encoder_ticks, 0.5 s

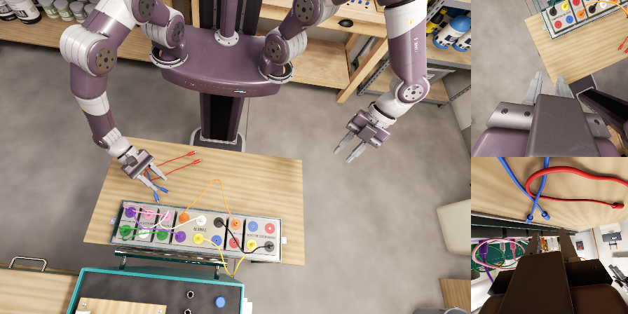R joints 24 37 56 75 -93 -51 -165, 459 -179 59, 40 68 -62, -86 51 1, 38. L joints 46 17 3 116 -142 -46 71, 384 384 293, 37 -25 -89, -58 -82 -1, 30. Torso joints 810. Base. Camera 706 28 873, -42 6 -90, -8 99 11
2326,2465,2690,2907,990,1464,171,38,2577,2241,2079,3366,432,1522,2856,30,810,0,0,2048

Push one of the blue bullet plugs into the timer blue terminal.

2374,2505,2698,2878,979,1384,139,38,2577,2239,2079,3368,432,1522,2856,30,810,0,0,2048
